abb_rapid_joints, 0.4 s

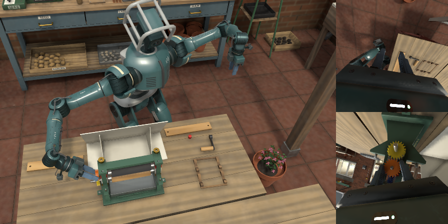R joints 116 112 -111 77 -43 78 68, 337 -585 161, 62 57 -54, -78 45 -43, 41. L joints 129 67 -99 107 -67 111 -76, 376 329 315, 0 0 -100, 87 -49 0, 38. Torso joints 346. Base. Camera 1053 -898 1372, -47 50 -73, 69 72 5
T_ROB_R: MoveAbsJ [116.0,111.5,-111.4,77.0,-43.2,78.4,68.2], vmax, fine, tool0;
T_ROB_R: g_MoveTo 41.5;
T_ROB_L: MoveAbsJ [128.6,66.5,-98.6,106.5,-66.9,111.3,-76.4], vmax, fine, tool0;
T_ROB_L: g_MoveTo 38.0;
Set_torso [346.3];
Set_base [0.0,0.0,0.0];

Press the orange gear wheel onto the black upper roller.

T_ROB_R: MoveAbsJ [115.5,111.6,-111.1,80.2,-43.2,76.2,69.8], vmax, fine, tool0;
T_ROB_R: g_MoveTo 31.5;
T_ROB_L: MoveAbsJ [128.4,66.7,-98.7,106.3,-67.1,111.2,-76.9], vmax, fine, tool0;
Set_base [-0.1,-0.2,-0.1];
